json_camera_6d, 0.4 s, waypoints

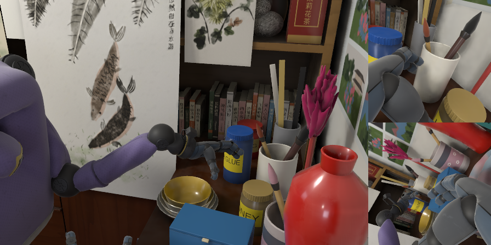R -156 219 623, -1 -56 83, 97 20 15, 83, tips 17 -11 104, 26 92 107, 7 92 107. L 123 121 922, 68 71 -18, -55 33 -76, 83, tips 17 31 91, 26 -113 92, 7 -113 92. Camera 639, 1 -91 -40
{"right": {"position": [-0.156, 0.219, 0.623], "rotation": [0.250, -0.805, -0.538, 0.968, 0.203, 0.146], "gripper": 0.083, "thumb": [0.017, -0.011, 0.104], "index": [0.026, 0.092, 0.107], "middle": [0.007, 0.092, 0.107]}, "left": {"position": [0.123, 0.121, 0.922], "rotation": [0.485, -0.618, -0.618, -0.554, 0.329, -0.764], "gripper": 0.083, "thumb": [0.017, 0.031, 0.091], "index": [0.026, -0.113, 0.092], "middle": [0.007, -0.113, 0.092]}}

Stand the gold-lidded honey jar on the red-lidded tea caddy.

{"right": {"position": [-0.156, 0.219, 0.623], "rotation": [0.249, -0.806, -0.538, 0.968, 0.202, 0.146], "gripper": 0.083, "thumb": [0.017, -0.011, 0.104], "index": [0.026, 0.092, 0.107], "middle": [0.007, 0.092, 0.107]}, "left": {"position": [0.148, 0.161, 0.915], "rotation": [0.485, -0.618, -0.618, -0.555, 0.329, -0.764], "gripper": 0.083, "thumb": [0.017, 0.020, 0.100], "index": [0.026, -0.102, 0.101], "middle": [0.007, -0.102, 0.101]}}
